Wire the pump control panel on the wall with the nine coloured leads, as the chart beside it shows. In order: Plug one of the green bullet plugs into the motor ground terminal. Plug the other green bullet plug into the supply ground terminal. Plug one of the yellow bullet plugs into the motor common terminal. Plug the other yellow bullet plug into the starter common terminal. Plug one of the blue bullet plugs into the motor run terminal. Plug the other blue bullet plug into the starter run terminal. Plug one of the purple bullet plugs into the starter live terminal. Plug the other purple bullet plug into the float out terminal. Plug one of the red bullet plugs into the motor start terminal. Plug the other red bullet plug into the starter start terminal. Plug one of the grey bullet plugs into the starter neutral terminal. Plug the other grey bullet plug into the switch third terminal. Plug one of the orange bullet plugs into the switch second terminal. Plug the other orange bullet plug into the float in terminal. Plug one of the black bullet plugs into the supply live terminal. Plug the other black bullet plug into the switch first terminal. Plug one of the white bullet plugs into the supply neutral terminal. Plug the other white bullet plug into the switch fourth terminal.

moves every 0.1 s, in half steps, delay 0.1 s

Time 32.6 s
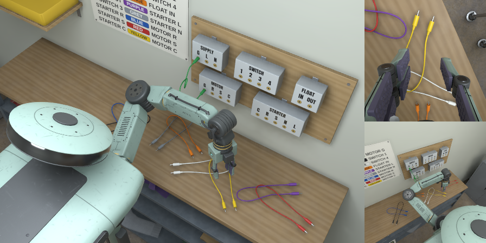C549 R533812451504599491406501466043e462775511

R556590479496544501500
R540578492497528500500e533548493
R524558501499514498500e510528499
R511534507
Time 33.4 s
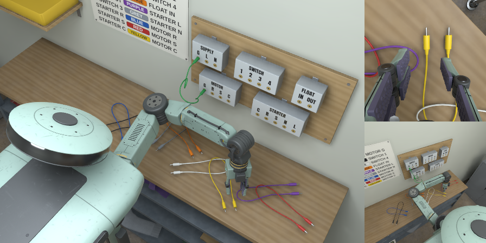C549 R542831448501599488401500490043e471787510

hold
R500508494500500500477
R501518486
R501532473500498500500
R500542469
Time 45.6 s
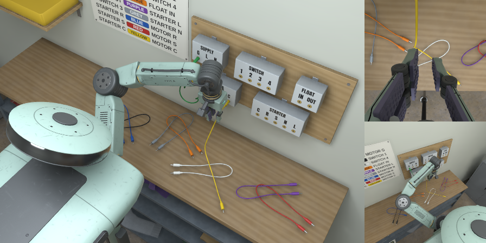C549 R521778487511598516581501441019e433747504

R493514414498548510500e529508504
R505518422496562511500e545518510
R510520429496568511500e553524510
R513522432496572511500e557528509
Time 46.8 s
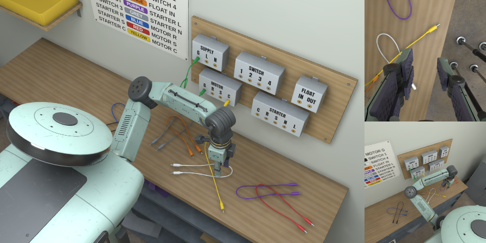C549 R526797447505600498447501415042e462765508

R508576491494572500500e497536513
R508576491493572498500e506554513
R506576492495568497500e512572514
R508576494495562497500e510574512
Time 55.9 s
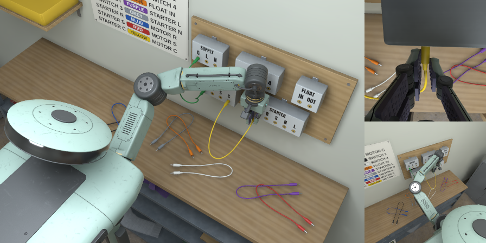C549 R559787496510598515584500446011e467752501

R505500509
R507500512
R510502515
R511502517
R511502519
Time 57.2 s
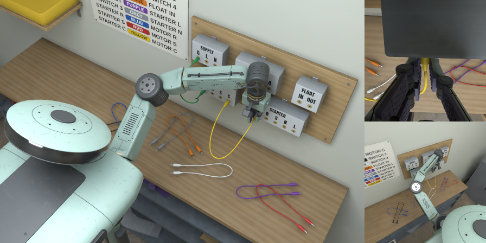C549 R560786497509598515584500445011e469753501

hold
R501504504
R498504501
R499504498
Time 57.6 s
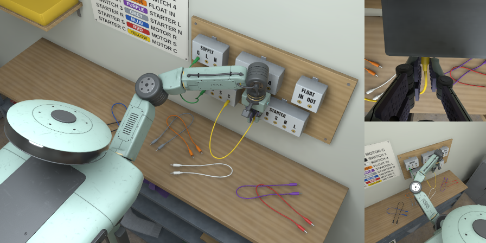C549 R560786497510598515584500446011e468753501

R499502498500500500510
R499502498500500500509
hold
hold
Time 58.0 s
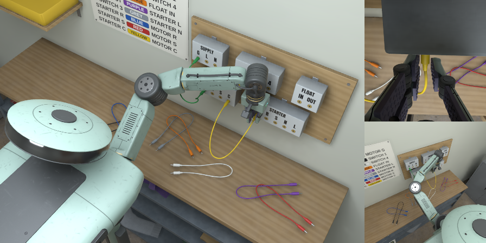C549 R560787497511598516584500445020e468753502

hold
hold
R497492497e497490497
R494484492e496484495
R489474483498500501500
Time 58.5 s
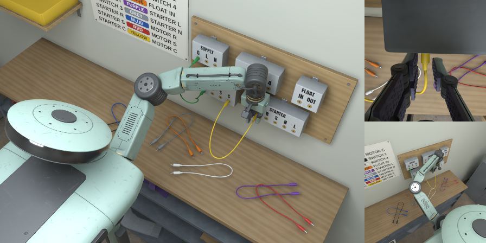C549 R559786497511598516584500446020e467751501

R482466473497500500500
R467466457496500498500
R451472442e463480502
R436480431497502497500e453480506
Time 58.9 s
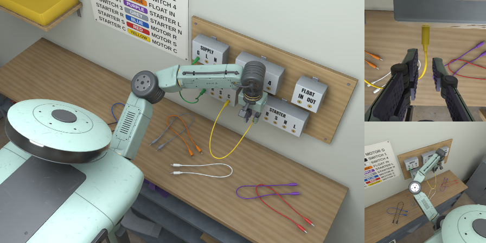C549 R554779489511598514584498446020e462747501

R424486422499506498523e445484509
R412494423498520501500e443494514
R403504428500534506500e445506518
R397516446501550510500e445526525
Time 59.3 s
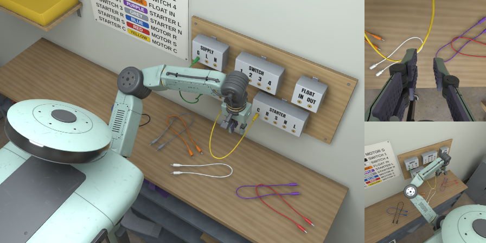C549 R537777473514598513578497437029e450746504

R395526468502562512500e446544532
R395532499500568513500e438562539
R395536528500568516500e412552529
R395540549499570514500e382540515
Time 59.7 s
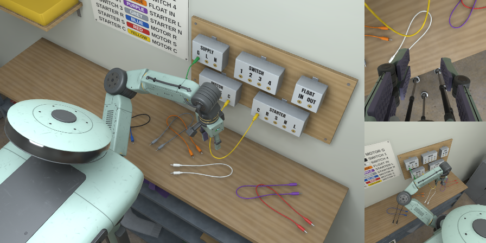C549 R514782469512599509542503409043e434756511

R396540556497570513500e361526497
R394542560496570511500e347518480
R397542561496568508500e354516463
R397540561497568505500e359518451
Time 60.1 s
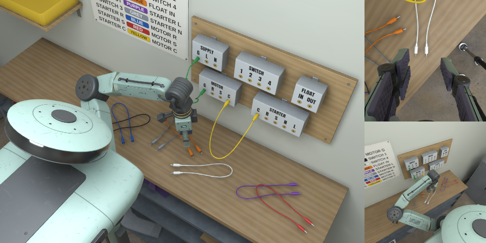C549 R492791481508600503492504400043e403762507

R396540559495570504500e366516437
R397540561497570503500e377514428
R397542563497568503500e390510422
R405544567496564501500e415512430
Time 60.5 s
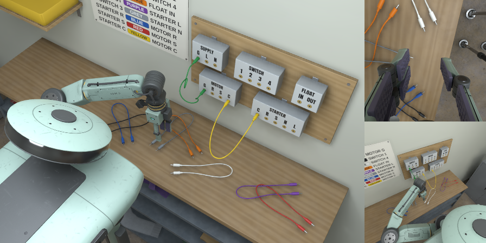C549 R469800494506600497444500417043e376765492

R411548572497560500500e435518442
R418554580499554498500e450520453
R425556582499550498500e466514466
R429560583497548500500e478518480
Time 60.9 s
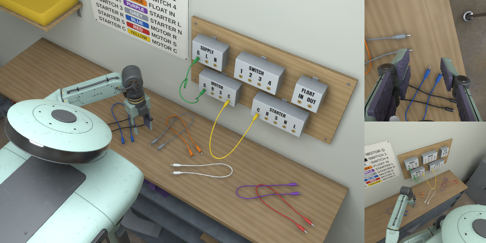C549 R450811510505599491415499448043e365770481

R435562578499542498500e485536494
R453564566499532498500e495542507
R473564549500522500500
R493548529503512500500
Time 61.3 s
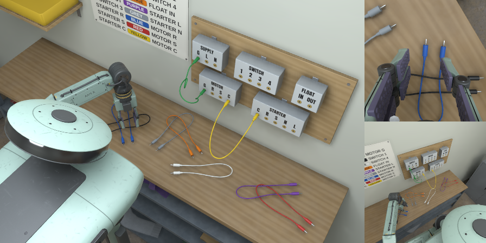C549 R438825525504599487404500473043e363778481

R503534516
R505516506
hold
hold
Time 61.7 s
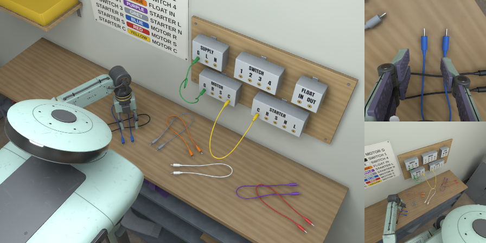C549 R438831528503599488403500477043e363781483

hold
R500512500500500500478
R500528497
R503546495e497518500
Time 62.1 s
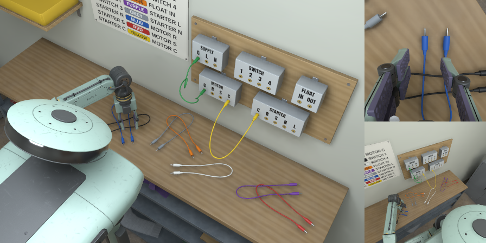C549 R438833528503599488403500477041e363783483

R503556495
R502554496
R502542499
R500524500
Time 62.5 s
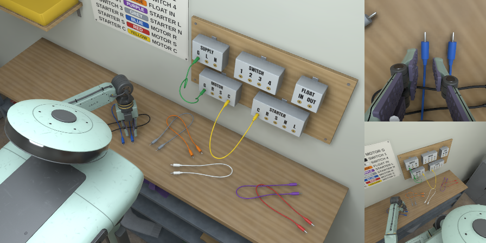C549 R438844527503599488403500477021e362788482

R500512500
R500506500
hold
hold
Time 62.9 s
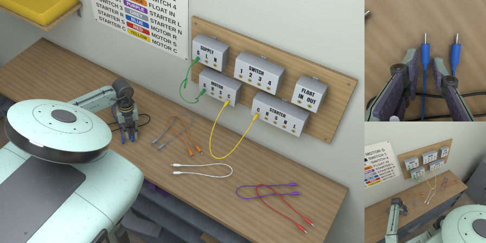C549 R438846527503599488403500477021e362789482

R500502500500500500479
hold
hold
hold
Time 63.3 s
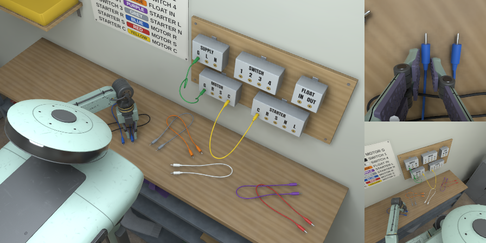C549 R438846527503599488403501477012e362789482

hold
hold
hold
hold
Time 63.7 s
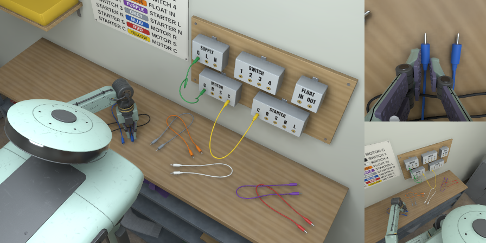C549 R438846527503599488403501477011e362789482

R500494497498498501500
R504486492500494503500
R510476478503484503500e498476494
R516472460503474503500
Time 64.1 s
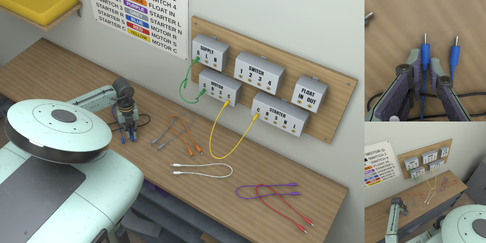C549 R439844525502599489404499471011e362787482

R524472448505462503500
R534476440505454503500
R548480436504446505500e509464508
R562480434505442503500e524456522
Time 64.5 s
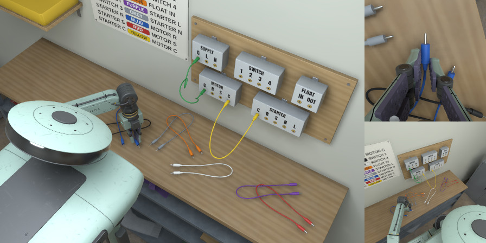C549 R447838512502600494419498442011e362780481

R571476435507440505500e537450534
R575474437507436502500e546448539
R579468442508434501500e559436542
R580464443507434499500e572430542
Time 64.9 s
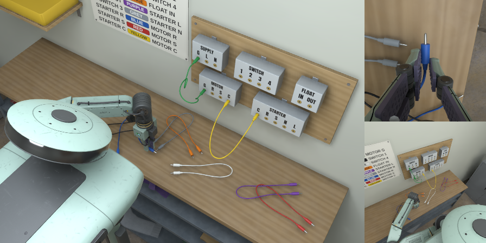C549 R463832499500600501454502411011e372768489

R583460446507434499500e581444550
R587454448507432496500e594478562
R585450452509430495500e601502567
R580446456509430495500e606490555
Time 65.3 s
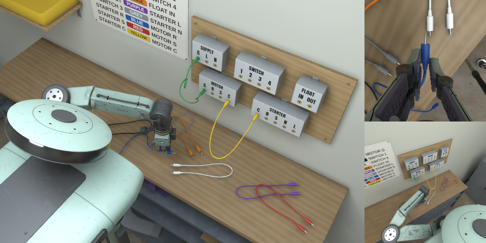C549 R480823488500600508502508400011e392761501

R574432467509430495500e603476539
R564418480509430492500e589470522
R557404494509430489500e572460505
R552396503508430488500e561454495
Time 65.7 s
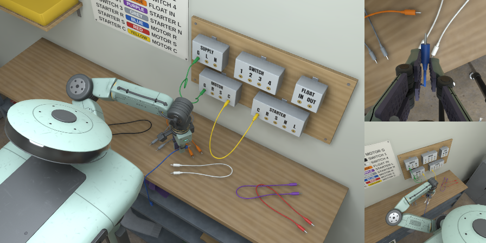C549 R495806483499599515552513415011e412754506

R551400514507438486500e552460493
R553412526505448488500
R556430547505466491500
R558450566504482492500e544498505
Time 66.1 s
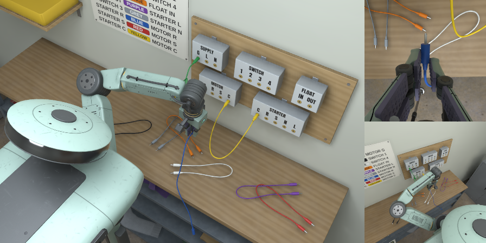C549 R506786488501598519580511441011e422745504

R557470580e549526521
R554486583
R546502579503500500500
R535512573504500502500
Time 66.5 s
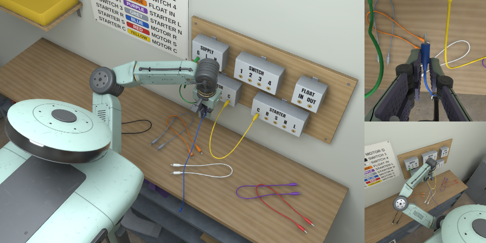C549 R518782504501598519582510444011e432749507

R519518563505500503500
R502518556504500505500
R485514544e488504502
R477512535501500504500
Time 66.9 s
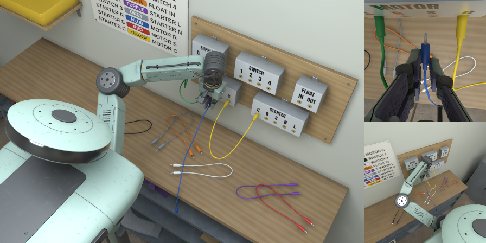C549 R519786516499598520582513444011e433752508

R478508524
R486504514
R492502506
hold
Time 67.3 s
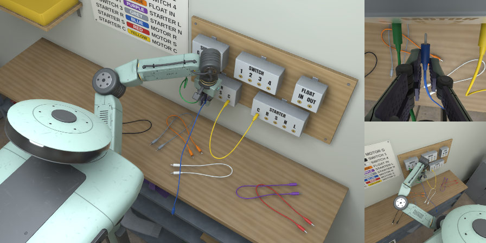C549 R516787519497598521582514444011e431752509

hold
hold
hold
hold
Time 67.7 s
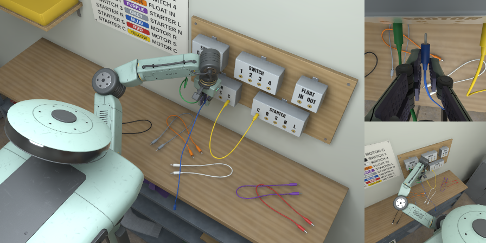C549 R516787519497598521582514444011e431752509

hold
hold
hold
hold
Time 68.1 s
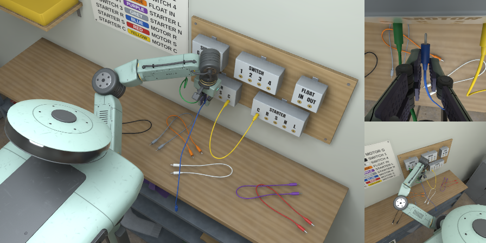C549 R516787519497598521582514444011e431752509

hold
hold
hold
hold
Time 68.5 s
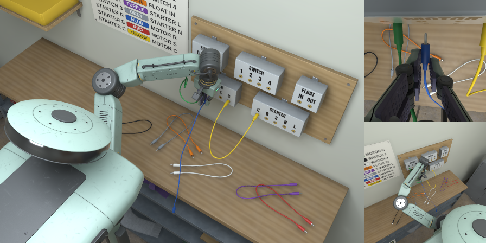C549 R516787519497598521582514444011e431752509

hold
hold
hold
hold
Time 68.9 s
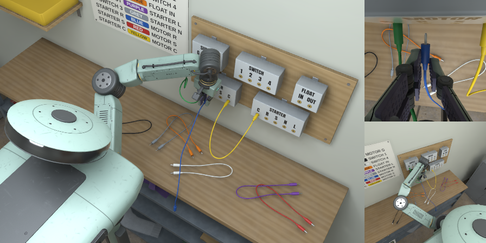C549 R516787519497598521582514444011e431752509

hold
hold
hold
hold
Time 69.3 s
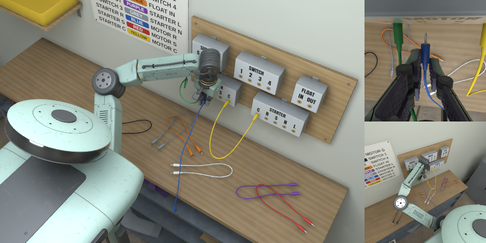C549 R516787519497598521582514444011e431752509

hold
hold
hold
hold
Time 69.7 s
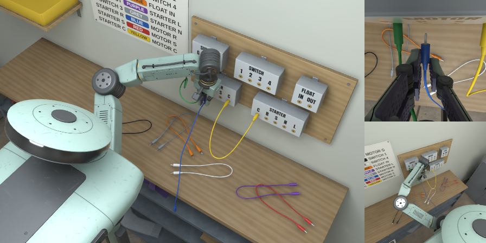C549 R516787519497598521582514444011e431752509

R506496495500500497500
R514494488498500494500
R526488478497500490500
R535480470494500487500
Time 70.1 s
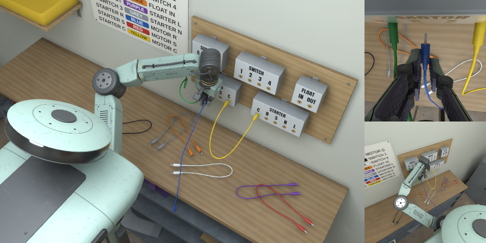C549 R519786517501598520582510444011e432753509

R542468462493500482500e513494497
R542454460492500478500e510490497
R543438458489500475500e510490497
R540430461488500473500e512490495
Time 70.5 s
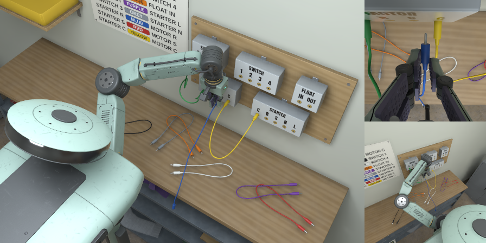C549 R528776508516598514583494444011e435751508

R539420465488500473500e510488494
R535416470490500472500e509486492
R532418473489500475500e509486492
R529420476491500476500e512486493
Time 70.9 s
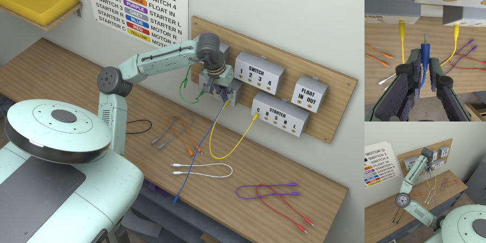C549 R535758502535594506580474445011e437748506

R526428478492500481500e514486491
R520444483493500485500
R512462490497500490500
R507478496e513502500
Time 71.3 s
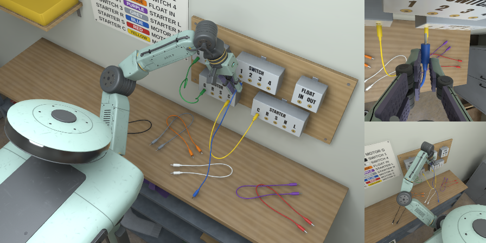C549 R540746498545589501576462447011e440745505

R503490497
R502498499
hold
hold
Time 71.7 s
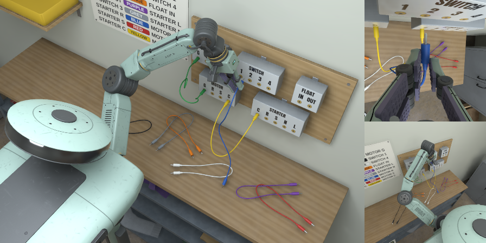C549 R540744497546589501576462447011e442746505

hold
hold
hold
hold
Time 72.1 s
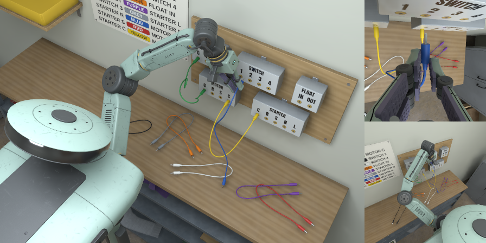C549 R540744498545589501576462447011e442746505

hold
hold
hold
hold
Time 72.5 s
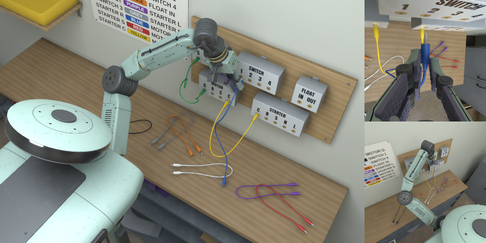C549 R540744498545589501576462447011e441746505

hold
R490510498501500504500
R478524495503500510500
R462542492506500516500
